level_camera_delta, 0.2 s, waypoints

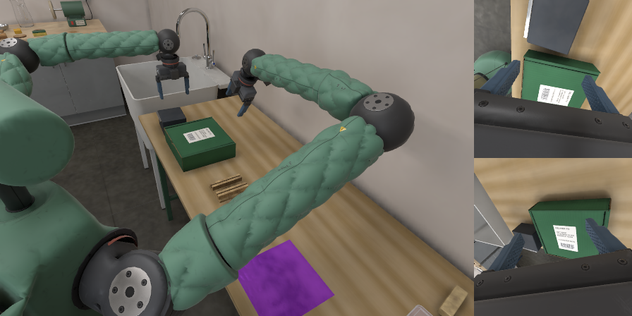R 5 491 991, -31 89 34, 43 45 -78, 100. L -249 500 1083, 1 100 0, 89 0 47, 100. Base. Camera 702, 2 61 79, 100 -3 0

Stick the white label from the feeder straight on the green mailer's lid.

done
